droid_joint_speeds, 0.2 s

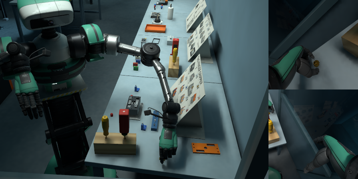R joints 86 57 -54 141 -107 105 -106, 358 -138 299, -1 0 -100, 100 1 -1, 96, tips 15 -12 123, 21 106 124, 4 106 125, -13 107 122, -28 104 102. L joints 83 57 -99 73 110 -36 -32, 590 312 23, 0 -1 -100, -81 59 -1, 26, tips 15 -19 125, 15 -75 126, 6 -43 74, -10 -40 66, -22 -39 59. Torso joints 298. Base. Camera 1209 -144 883, -74 37 -55, 45 89 0

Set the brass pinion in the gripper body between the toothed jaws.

[0.00, -0.01, 0.00, -0.01, 0.00, 0.00, 0.00, 0.00, 0.000, 0.000, 0.000, 0.000, 0.000, 0.000, 0.000, 0.000, 0.000, 0.000, 0.000, 0.000, 0.000, 0.000, 0.000, -0.09, -0.05, 0.03, -0.09, 0.04, 0.05, -0.08, 0.73, 0.000, 0.000, 0.000, 0.000, 0.000, 0.000, 0.000, 0.000, 0.000, 0.000, 0.000, 0.000, 0.000, 0.000, 0.000, 0.000, 0.000, 0.000, 0.00]
